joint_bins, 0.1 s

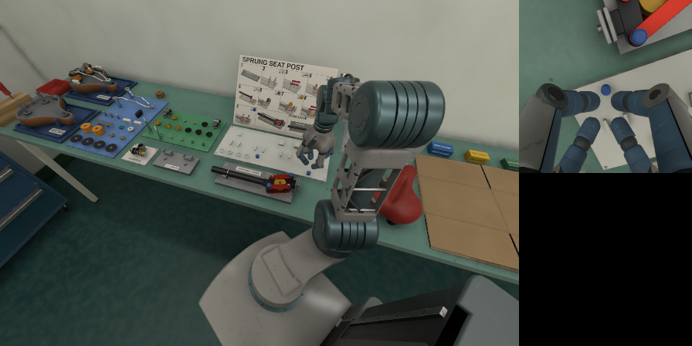R joints 101 -60 4 121 0 55 -8, 263 -367 871, 0 0 -100, 84 -54 0, 25, tips 0 -22 157, 22 0 157, 0 22 157, -22 0 158. Torso joints 497. Camera -3 115 1461, 47 -39 -79, -64 -77 0

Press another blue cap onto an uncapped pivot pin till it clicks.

127 129 135 133 128 116 128 39 128 128 128 128 128 128 128 128 128 128 128 128 128
